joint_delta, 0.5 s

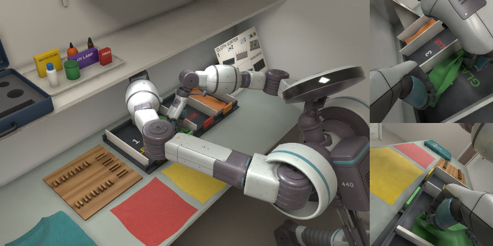R joints 112 29 -76 88 97 -71 -37, 763 33 44, 0 -8 -100, -3 100 -8, 0, tips 25 56 152, 30 76 153, 5 62 155. L joints 123 20 -89 56 103 -75 -55, 924 71 43, 3 30 -95, -4 95 30, 0, tips 22 -51 152, 30 -67 155, 6 -62 153. Torso joints 309. Base. Camera -143 965 1131, 53 -57 -63, -72 -69 2

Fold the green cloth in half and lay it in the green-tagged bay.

R502481484492490509511500t499522490i499489496m502490495 L496508495502489497492500t503478491i499517493m500505497 B500500500
